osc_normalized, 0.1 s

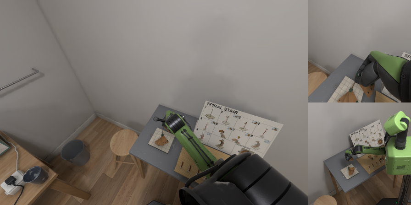R 471 -297 222, 24 17 -96, 66 -75 3, 3, tips 15 34 124, 16 59 126, 7 44 63, -10 42 56. Base. Head -29 46. Camera 121 -39 842, 61 -33 -72, -48 -88 0

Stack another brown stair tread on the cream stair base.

[0.002, 0.005, -0.076, 0.000, 0.000, 0.000, 1.00, 0.000, 0.000, 0.000, 0.000, 0.000, 0.000, 0.000, 0.000, 0.000, 0.000, 0.000, 0.000, 0.000, 0.000, 0.000, 0.000, 0.000]
